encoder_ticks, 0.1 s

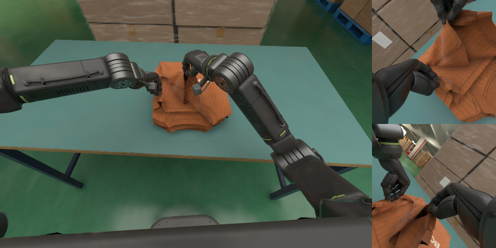R joints 39 21 -34 117 24 -69 22, 568 -32 207, 44 24 -87, 76 41 50, 0, tips 13 38 102, 17 47 105, 4 46 105, -11 40 102, -23 43 92. L joints 90 42 -100 106 56 -50 61, 563 81 122, 1 -13 -99, -95 32 -6, 0, tips 15 -38 102, 19 -49 105, 4 -47 105, -11 -43 102, -23 -44 92. Torso joints 687. Base. Head -3 55. Camera 126 -3 546, 57 -3 -82, -5 -100 0
2492,2289,1663,3380,2316,1266,2301,0,13,38,102,17,47,105,4,46,105,-11,40,102,-23,43,92,3073,2521,907,3249,2688,1479,2746,0,15,-38,102,19,-49,105,4,-47,105,-11,-43,102,-23,-44,92,687,0,0,2048,2014,2675

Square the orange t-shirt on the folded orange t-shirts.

2489,2290,1662,3380,2315,1269,2301,0,17,67,83,16,27,95,4,37,100,-11,41,102,-23,43,92,3061,2485,911,3239,2682,1490,2752,0,17,-65,84,16,-29,96,4,-38,100,-11,-43,102,-23,-44,92,689,0,0,2048,2014,2674
